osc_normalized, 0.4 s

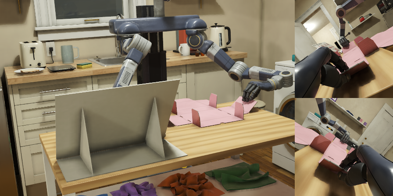R 490 -231 47, -8 59 -80, 1 80 60, 5, tips 15 35 124, 21 54 126, 4 56 125, -12 57 122, -28 58 109. L 498 239 44, -10 -64 -76, 1 77 -64, 7, tips 15 -34 124, 21 -54 126, 4 -58 125, -12 -57 122, -27 -57 110. Base. Camera 1920 -873 494, -90 37 -23, 39 92 -5

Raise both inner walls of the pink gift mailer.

[0.000, 0.000, 0.000, 0.000, 0.000, 0.000, 1.00, 0.007, 0.094, -0.038, -0.003, -0.061, -0.025, 0.000, -0.027, -0.014, 0.000, -0.048, 0.001, -0.003, -0.043, 0.001, 0.000, 0.000, 0.000, 0.000, 0.000, 0.000, 0.99, -0.003, -0.027, -0.007, 0.001, 0.013, -0.004, 0.000, 0.030, 0.001, 0.000, 0.032, 0.001, 0.000, 0.023, 0.000, 0.000, 0.000, 0.000]
